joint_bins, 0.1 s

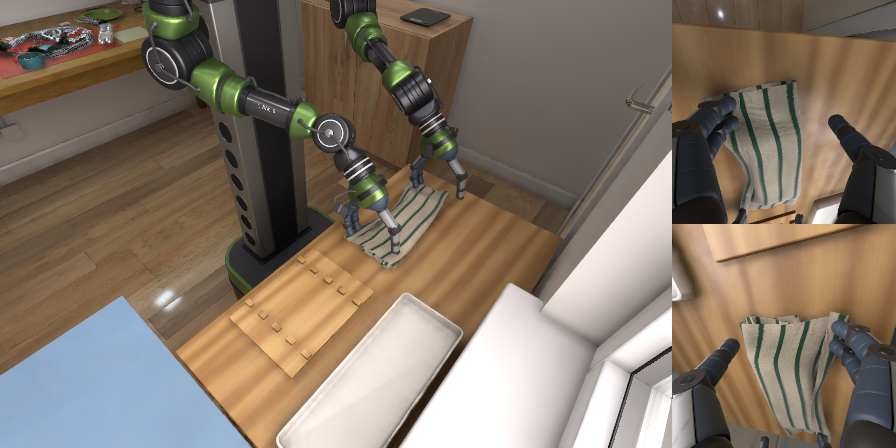R joints -22 -18 99 -34 -34 -137, 436 -129 39, 24 0 -97, -97 2 -24, 101, tips 0 -59 145, 12 59 147, -12 59 147. L joints -24 -16 97 -34 -34 -137, 444 114 38, 24 0 -97, 97 -1 24, 101, tips 0 59 145, 12 -59 147, -12 -59 146. Torso joints 717. Base. Camera 733 -570 626, -47 51 -72, 72 69 2

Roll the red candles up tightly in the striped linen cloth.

128 137 127 141 113 119 203 128 128 128 128 127 128 128 127 128 127 136 127 139 114 120 205 128 128 128 128 129 128 128 129 128 128 128 128 128
